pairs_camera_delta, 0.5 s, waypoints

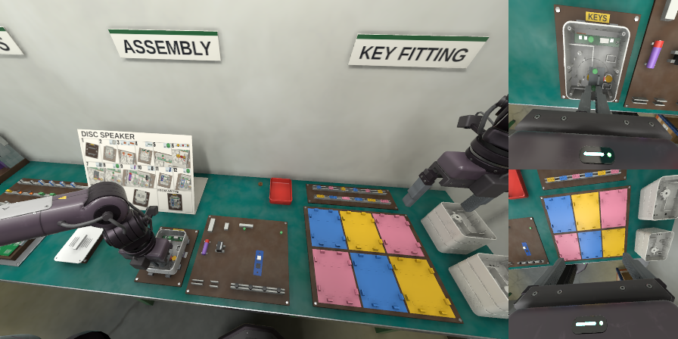R 393 70 408, 0 70 71, 99 8 -8, 110. L -280 275 571, 0 70 71, 100 6 -7, 8. Base. Camera 645, 0 -70 -71

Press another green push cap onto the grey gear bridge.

R: position x=+1 y=+0 z=+0 rotation rx=-0.1 ry=+0.0 rz=+0.0 | L: position x=+0 y=+7 z=+7 rotation rx=-0.1 ry=+0.0 rz=+0.0 grip=-8 | base forward=+0 left=+0 turn_left=+0.0
